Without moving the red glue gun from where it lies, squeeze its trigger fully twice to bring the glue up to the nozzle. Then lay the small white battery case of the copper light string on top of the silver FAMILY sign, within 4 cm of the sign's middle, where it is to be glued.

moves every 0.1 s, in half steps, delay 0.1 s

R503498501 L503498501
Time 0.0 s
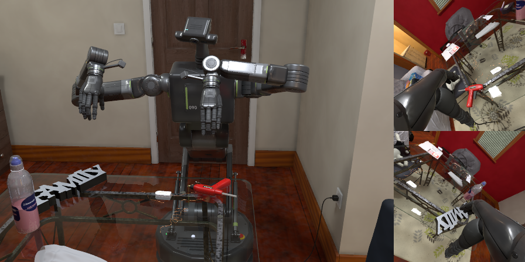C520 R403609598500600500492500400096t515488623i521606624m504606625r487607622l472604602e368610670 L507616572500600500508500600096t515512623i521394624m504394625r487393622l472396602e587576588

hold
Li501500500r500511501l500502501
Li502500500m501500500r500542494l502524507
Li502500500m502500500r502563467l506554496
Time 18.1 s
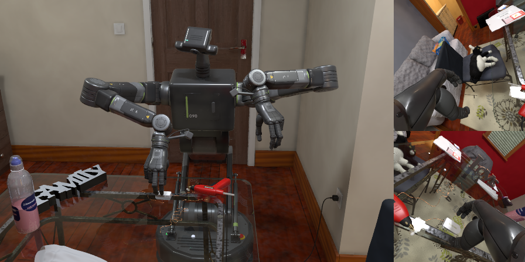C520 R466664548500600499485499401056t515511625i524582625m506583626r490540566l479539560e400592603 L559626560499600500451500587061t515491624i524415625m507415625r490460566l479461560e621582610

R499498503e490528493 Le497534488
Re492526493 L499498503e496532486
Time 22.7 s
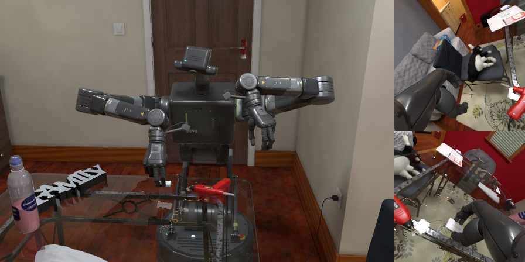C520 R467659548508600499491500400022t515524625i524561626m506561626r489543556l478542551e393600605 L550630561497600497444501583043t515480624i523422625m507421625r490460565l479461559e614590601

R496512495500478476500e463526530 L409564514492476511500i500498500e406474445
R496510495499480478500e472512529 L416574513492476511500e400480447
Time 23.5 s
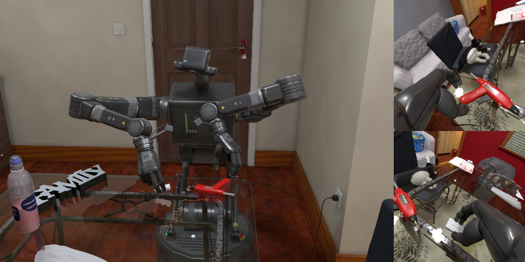C520 R466662546527596501510499400022t515524625i524561626m506561626r489543556l478542551e384606613 L523656563488598484422500563052t515487625i523419625m507420626r490460566l478461560e583585584

hold
hold
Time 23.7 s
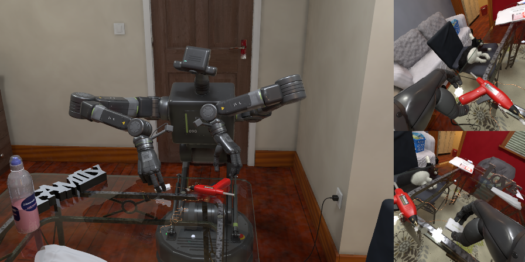C520 R466662546528596502510499400022t515524625i524561626m506561626r489543556l478542551e384606613 L523656564487598484422500563052t515487625i523419625m507420626r490460566l478461560e583585584

hold
L503498501
R504498503
hold
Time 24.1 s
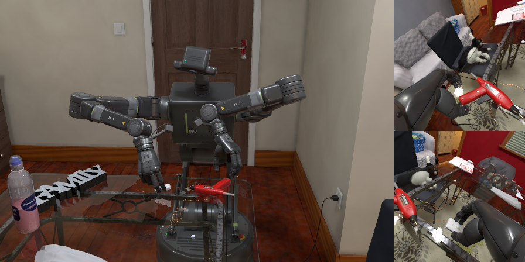C520 R466662546528596502510499400022t515524625i524561626m506561626r489543556l478542551e384606613 L523656563487598484422500563052t515487625i523419625m507420626r490460566l478461560e583585584

R504498503 L503498501
hold
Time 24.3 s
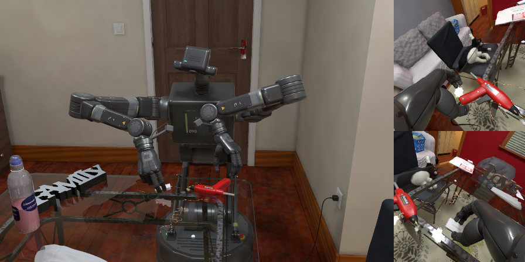C520 R467662546528596502510499400022t515524625i524561626m506561626r489543556l478542551e384606613 L523656563487598484422500563052t515487625i523419625m507420626r490460566l478461560e583585584

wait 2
L502526504t500494500i500506501m500506500
L502552504t500488500i500511501m500512500
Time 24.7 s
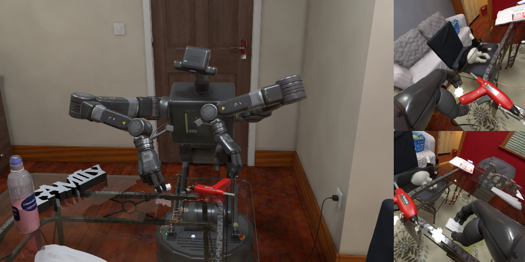C520 R467662546528596502510499400022t515524625i524561626m506561626r489543556l478542551e384606613 L523656563487598484422500563052t515487625i523419625m507420626r490460566l478461560e583585584

L502558504t500488500i500512500m500513500
L501538502t500488500i500513500m500513500
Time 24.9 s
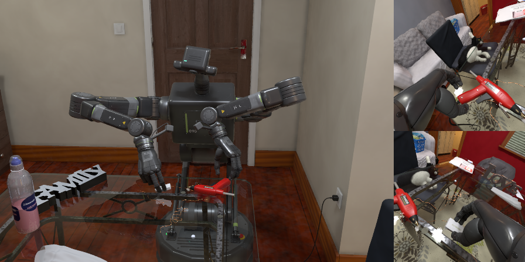C520 R467662546528596502510499400022t515524625i524561626m506561626r489543556l478542551e384606613 L524661564487598484422500563041t515482625i523425626m507426626r490460566l478461560e582588582

L501520502t500491500i500507500m500506500
L502508504t500501500i500506500m500501500
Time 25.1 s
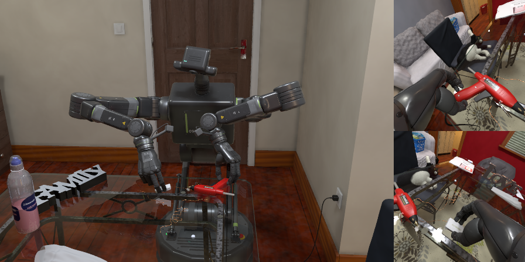C520 R467662546528596502510499400022t515524625i524561626m506561626r489543556l478542551e384606613 L524666563488598484422500563026t515474625i523432626m507434626r490460566l478461560e581590580

L502506504t501485495i499507497m499508496r500500499l501500499
Lt503471489i498514495m499516493r500500497l501500497
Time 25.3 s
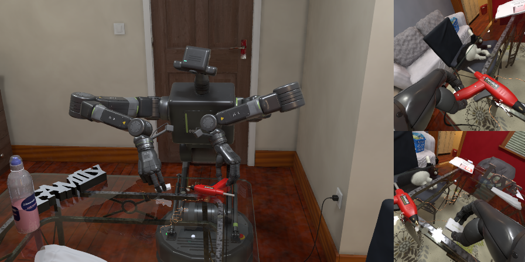C520 R467662546528596501510499400022t515524625i524561626m506561626r489543556l478542551e384606613 L524666564487598484422500563025t515474625i524434626m507434626r490460566l478461560e581591580

Lt504463484i498517493m499518491
Lt504461482i497519493m499520491r500500497l501500497
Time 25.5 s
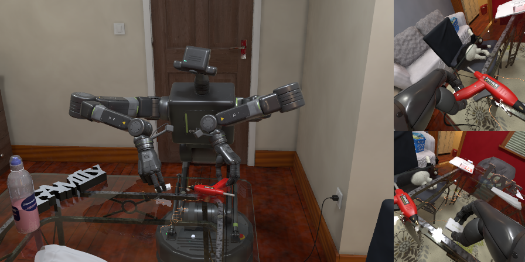C520 R467662546528596502510499400022t515524625i524561626m506561626r489543556l478542551e384606613 L524667564487598484422500563022t516473624i524436625m506435625r490460565l479461558e581591580

Lt504460481i497520492r500500497l501500498
Lt504461482i497519493l500500498
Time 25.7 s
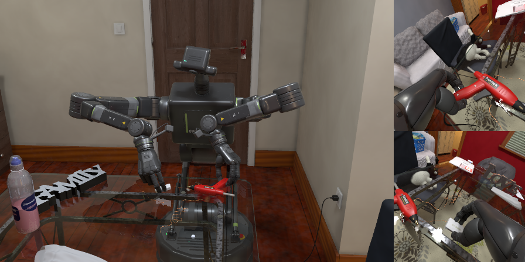C520 R467662546528596502510499400022t515524625i524561626m506561626r489543556l478542551e384606613 L523667564487598484422500563022t516472624i524436625m507435625r490460563l479461557e581591580

R496498500 L503500501496498502500t504463483i498518493m498519491r500500497l500500498
R490498498 L503500501495498504500t503465485i498517494m498518492l500500498
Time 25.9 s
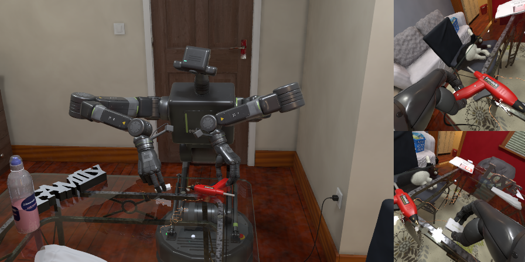C520 R467662546528596502510499400022t515524625i524561626m506561626r489543556l478542551e384606613 L523667564487598484422500563021t516472624i524436625m507435625r490460561l479461555e581591580

R480498496 L501500502495500504500t503468487i498516495m499517493r500499497l500499498
R476496496e490494516 Lt503470488i497515495m500516494l500499498
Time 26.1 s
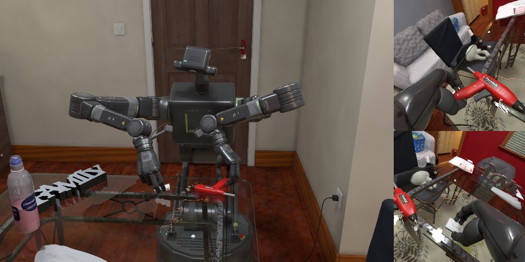C520 R466662546528596502510499400022t515524625i524561626m506561626r489543556l478542551e384606613 L523667564486597482422500562021t515472624i524436625m506435625r490460560l479460554e581591580

R471498496e491488518 Lt503471489i497514495m500515494r500499498
R474496497e493490514 Lt502473489r500499498l500499498
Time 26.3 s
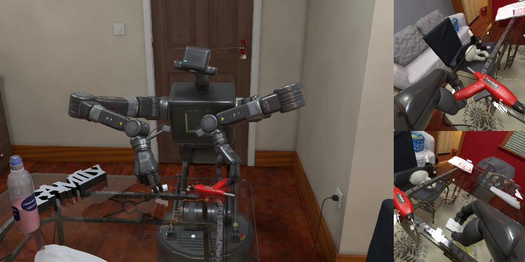C520 R463662545528596502510499400022t515524625i524561626m506561626r489543556l478542551e383606615 L523667564485597481422500562022t515472624i524435625m507435625r490459558l478460553e582591580

R483498497e495494509 L503500501t502474490i499513495m499514494
Re497498504 Lr500499499l500499499
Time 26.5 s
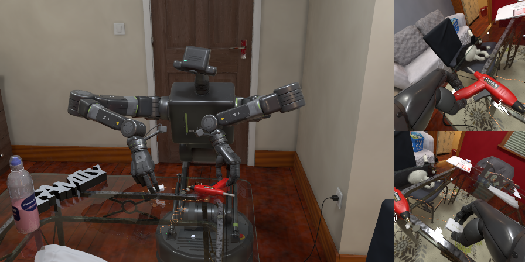C520 R460663545528596502510499400022t515524625i524561626m506561626r489543556l478542551e382605616 L523667564485597481422500562022t515472624i523435625m507435625r490459557l478459552e582591580

R501498502 Lt503470488i498514495m499515494r499498499
Lt503467486i498516495m499516493
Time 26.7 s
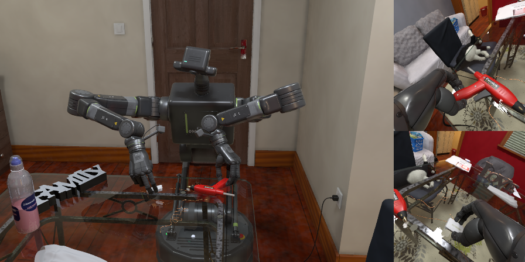C520 R459662544528596502510499400022t515524625i524561626m506561626r489543556l478542551e382604617 L523667563485597481422500562022t515473624i524436625m507435625r490458556l478459551e582591580

Lt503466486m498517493
hold
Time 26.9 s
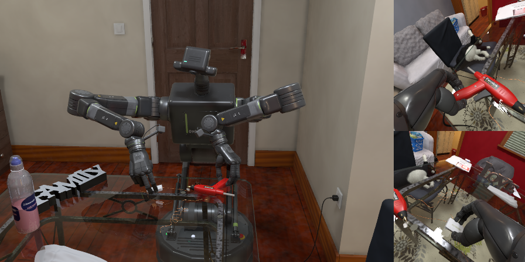C520 R459662545528596502510499400022t515524625i524561626m506561626r489543556l478542551e382605617 L523667564485597481422500562022t515472624i524436625m507435625r490457556l478458551e582591580

R489496501499500503500 Li497516494
R474494497501502506500 Lt503467486
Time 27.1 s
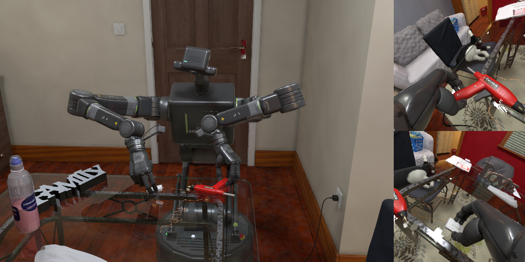C520 R459662545528596502510499400022t515524625i524561626m506561626r489543556l478542551e382605617 L523667563485597481422500562022t515472624i524436625m505435625r489457556l478458551e582591580

R457492494501504511500
R447490492499506512500
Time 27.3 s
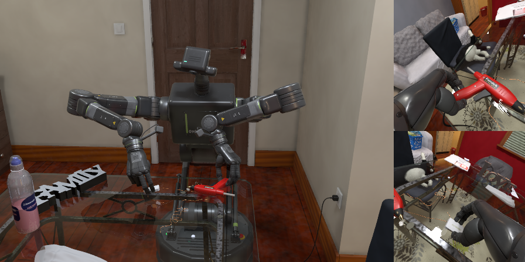C520 R456662544525597502509499400022t515524625i524561626m506561626r489543556l478542551e381604618 L523667563485597481422500562022t515472624i524436625m505435625r489457556l478458551e582591580

R443490491498506514500
R443490491500506513500
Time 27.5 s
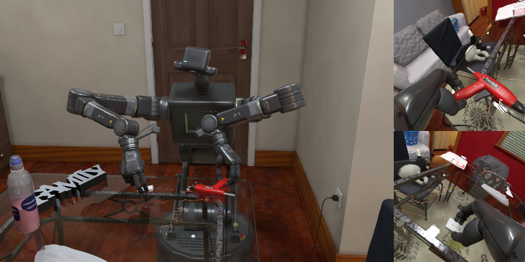C520 R450661543521598501507499400022t515524625i524561626m506561626r489543556l478542551e380604620 L523667563485597481422500562022t515472624i524436625m505435625r489457556l478458551e582591580

R443490491501506515500
R443490491500506513500e490504516
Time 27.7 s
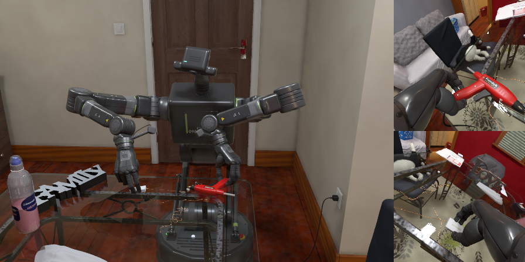C520 R444661542516599500505499400022t515524625i524561626m506561626r489543556l478542551e379603622 L523667563485597481422500562022t515472624i524436625m505435625r489457556l478458551e582591580

R446490494500504513500e491508513
R455492494499504512500e493506510
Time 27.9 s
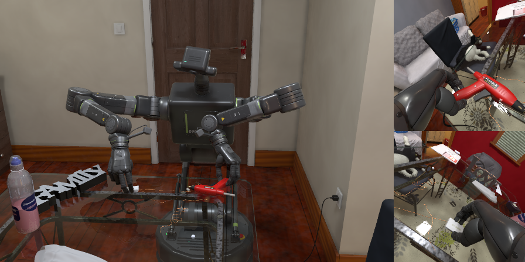C520 R438660541512599500503499400022t515524625i524561626m506561626r489543556l478542551e378603624 L524667564485597481422500562022t515472624i524436625m505436625r489457556l478458551e582591580

R471494496500504509500e498496505
Re500498500
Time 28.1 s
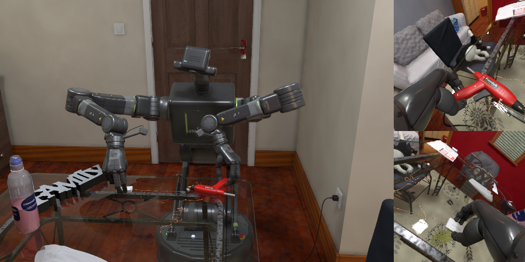C520 R433660540508600499502499400022t515524625i524561626m506561626r489543556l478542551e377604625 L523667564485597481422500562022t515472624i524436625m505435625r489457556l478458551e582591580

hold
hold
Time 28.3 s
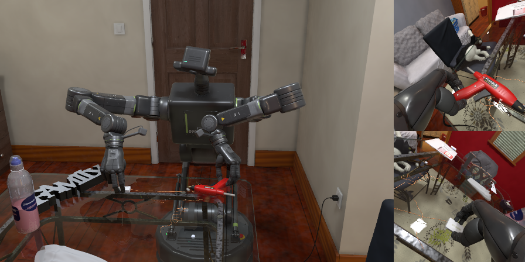C520 R432659540507600499501499400022t515524625i524561626m506561626r489543556l478542551e377604625 L524667564485597481422500562022t515472624i524436625m505435625r489457556l478458551e582591580

hold
R486484507
R466472512
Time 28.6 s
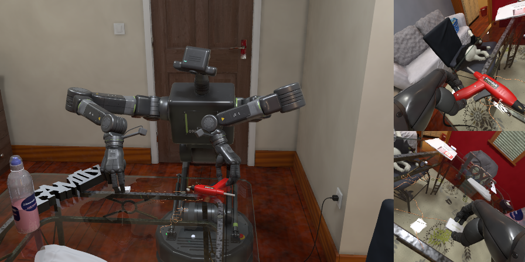C520 R432659540507600499501499400022t515524625i524561626m506561626r489543556l478542551e377604625 L524667564485597481422500562022t515472624i524436625m505435625r489457556l478458551e582591580

R446462517499502503500
R438464518499504503500
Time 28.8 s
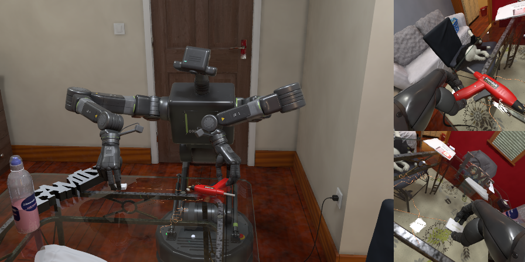C520 R428656541507600499501499400022t515524625i524561626m506561626r489543556l478542551e376604628 L524667564485597481422500562022t515472624i524436625m505435625r489457556l478458551e582591580

R432466521
R431472522501502502500
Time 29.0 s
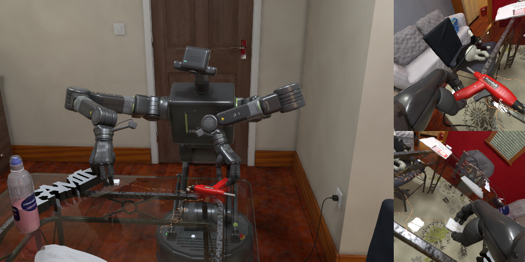C520 R421653543506600499499499400022t515524625i524561626m506561626r489543556l478542551e374605632 L523667564485597481422500562022t515472624i524436625m505435625r489457556l478458551e582591580

R427474523502502504500
R427478523500504504500
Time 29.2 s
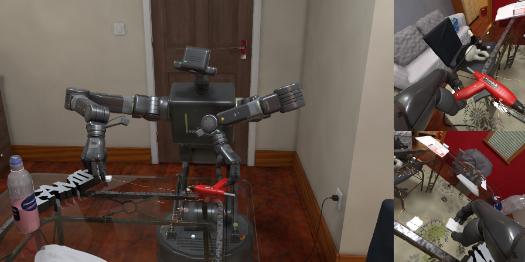C520 R414651545505600499499499400022t515524625i524561626m506561626r489543556l478542551e372606637 L523667564485597481422500562022t515472624i524436625m505435625r489457556l478458551e582591580

R426482521
R426484521499502503500
